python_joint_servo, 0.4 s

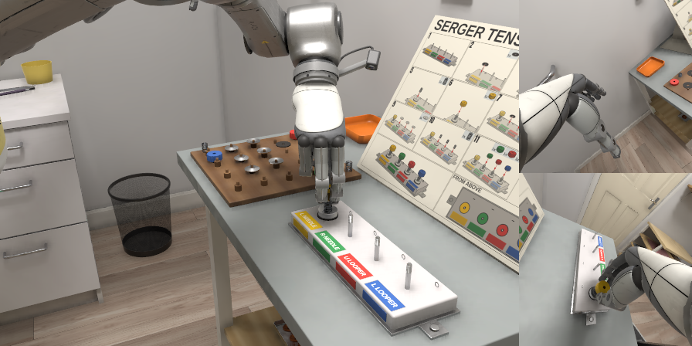R joints 108 50 -109 102 105 -99 172, 624 -263 889, 0 0 -100, -32 -95 0, 20, tips 15 32 134, 26 69 135, 7 68 135, -12 46 60. L joints 62 77 -23 123 79 -98 55, 584 339 1087, 0 0 -100, -100 0 0, 104, tips 9 10 133, 25 -112 135, 6 -113 135, -11 -113 131. Torso joints 572. Base. Camera 381 -900 1222, 20 89 -41, 97 -24 -4
right.servo_j([1.883, 0.879, -1.904, 1.783, 1.836, -1.732, 3.004])
right.gripper.move(0.020)
right.move_thumb(0.015, 0.032, 0.134)
right.move_index(0.026, 0.069, 0.135)
right.move_middle(0.007, 0.068, 0.135)
right.move_ring(-0.012, 0.046, 0.060)
left.servo_j([1.082, 1.347, -0.404, 2.151, 1.371, -1.710, 0.959])
left.gripper.move(0.104)
left.move_thumb(0.009, 0.010, 0.133)
left.move_index(0.025, -0.112, 0.135)
left.move_middle(0.006, -0.113, 0.135)
left.move_ring(-0.011, -0.113, 0.131)
torso.move(0.572)
base.move(0.000, 0.000, 0.000)

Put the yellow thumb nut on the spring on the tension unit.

right.servo_j([1.926, 0.876, -1.968, 1.821, 1.804, -1.669, 2.932])
right.gripper.move(0.021)
right.move_thumb(0.015, 0.031, 0.134)
right.move_index(0.026, 0.070, 0.135)
right.move_middle(0.007, 0.069, 0.135)
right.move_ring(-0.011, 0.046, 0.060)
left.servo_j([1.081, 1.347, -0.404, 2.151, 1.371, -1.709, 0.959])
